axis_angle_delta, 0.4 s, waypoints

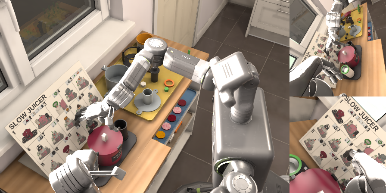R 540 -41 962, 0 2 -100, 100 -6 0, 96, tips 15 -34 108, 21 128 109, 4 128 110, -13 128 107, -30 123 86. L 462 262 1152, 0 -1 -100, -20 98 -1, 30, tips 15 -25 124, 24 -69 125, 6 -69 125, -10 -40 66, -21 -39 60. Base. Camera 261 667 1957, 8 -67 -74, -99 -13 0

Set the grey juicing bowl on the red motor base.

right position: -1.0 -10.4 0.9; rotation: -0.02 0.02 -1.00 17.6; gripper: 9.6; thumb: 0.0 0.0 -0.1; index: 0.1 0.0 -0.1; middle: 0.0 0.0 0.0; ring: 0.0 0.0 0.0; little: 0.0 0.0 -0.1
left position: 0.0 -0.1 0.1; gripper: 3.0; thumb: 0.0 0.0 0.0; index: 0.0 0.0 0.0; middle: 0.1 0.0 0.0; ring: 0.0 0.0 0.1; little: 0.0 0.0 0.0
base: 0.0 0.0 0.0
